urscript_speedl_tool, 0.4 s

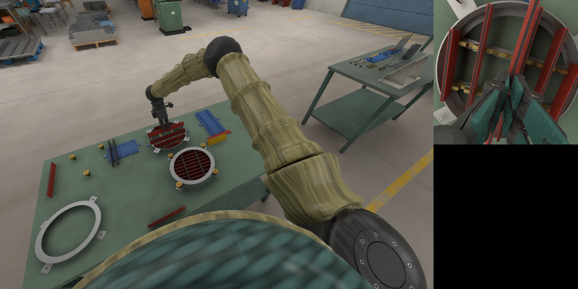R -319 683 737, 1 100 0, 48 0 -88, 5. Base. Camera 777, 0 76 65, 100 0 0

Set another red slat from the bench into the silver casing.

speedl(in_tool([-0.014, 0.000, 0.030, 0.01, 0.00, -0.04]), a=5)
rq_move(255)
set_base([0.000, 0.000, 0.000])
